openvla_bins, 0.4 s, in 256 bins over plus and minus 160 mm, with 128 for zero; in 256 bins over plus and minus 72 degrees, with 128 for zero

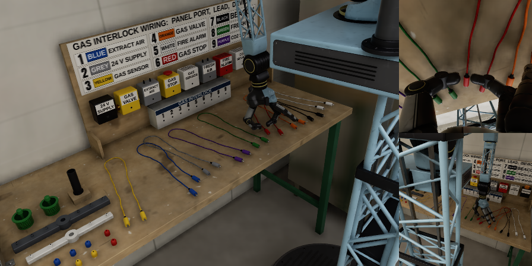R 269 -27 1398, 18 87 46, 95 -27 14, 20, tips 0 -23 158, 30 124 157, 0 20 160, -30 124 157. Base. Camera 757, -9 -85 -53

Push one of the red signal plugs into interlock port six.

128 137 134 128 128 128 32 128 128 128 128 128 128 128 128 128 128 128 128 128 128 128
